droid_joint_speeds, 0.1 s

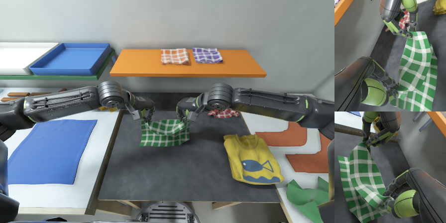R joints 82 44 -91 116 62 -55 34, 455 -67 154, 0 0 -100, 71 71 0, 0, tips 16 41 123, 23 54 125, 6 51 124, -10 43 56, -22 42 51. L joints 79 48 -87 117 64 -56 29, 454 94 156, -1 1 -100, -71 70 1, 0, tips 15 -35 126, 23 -47 125, 8 -48 126, -10 -42 56, -22 -42 51. Torso joints 465. Base. Camera 102 2 611, 66 1 -75, 2 -100 0

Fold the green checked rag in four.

[-0.09, -0.11, -0.03, -0.34, 0.04, 0.16, -0.22, 1.00, 0.000, 0.000, 0.000, 0.000, 0.000, 0.000, 0.000, 0.000, 0.000, 0.000, 0.000, 0.000, 0.000, 0.000, 0.000, 0.00, -0.12, -0.12, -0.34, 0.05, 0.19, -0.18, 1.00, 0.000, 0.000, 0.000, 0.000, 0.000, 0.000, 0.000, 0.000, 0.000, 0.000, 0.000, 0.000, 0.000, 0.000, 0.000, -0.008, 0.000, 0.000, 0.00]
